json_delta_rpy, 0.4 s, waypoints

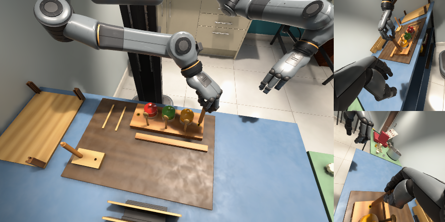R 456 309 182, 7 8 -99, 64 76 10, 7, tips 17 32 123, 24 54 125, 6 57 125, -14 43 56. L 355 550 189, 0 1 -100, -72 70 1, 32, tips 17 -23 123, 26 -71 124, 6 -71 124, -13 -40 66. Base. Camera 785 184 631, -55 -2 -83, -4 100 0

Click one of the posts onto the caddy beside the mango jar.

{"right": {"position": {"x": -0.7, "y": -0.1, "z": -6.3}, "grip": 0.00, "thumb": {"thumb_x": 0.9, "thumb_y": 9.4, "thumb_z": -2.8}, "index": {"index_x": 0.0, "index_y": -3.2, "index_z": -1.1}, "middle": {"middle_x": 0.0, "middle_y": -6.0, "middle_z": -2.1}, "ring": {"ring_x": 0.1, "ring_y": 0.0, "ring_z": -0.1}}, "left": {"position": {"x": -0.1, "y": -0.2, "z": 0.1}, "thumb": {"thumb_x": 0.0, "thumb_y": 0.9, "thumb_z": 0.5}, "index": {"index_x": 0.4, "index_y": 0.1, "index_z": 0.0}, "middle": {"middle_x": 0.0, "middle_y": -0.1, "middle_z": 0.0}, "ring": {"ring_x": -0.2, "ring_y": -0.6, "ring_z": 0.2}}}
